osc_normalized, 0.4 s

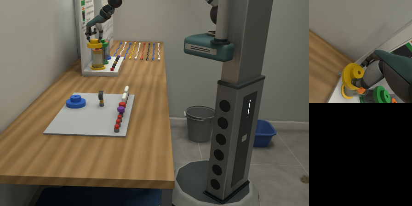R 583 401 204, 0 0 -100, 81 59 0, 23, tips 15 20 124, 14 72 125, 7 45 63. Base. Camera -828 1379 518, 65 -67 -37, -71 -70 3

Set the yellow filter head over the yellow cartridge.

[0.220, -0.234, -0.020, 0.006, 0.008, -0.119, 0.84, 0.000, 0.000, 0.000, 0.000, 0.000, 0.000, 0.000, 0.000, 0.000, 0.000, 0.000, 0.000]
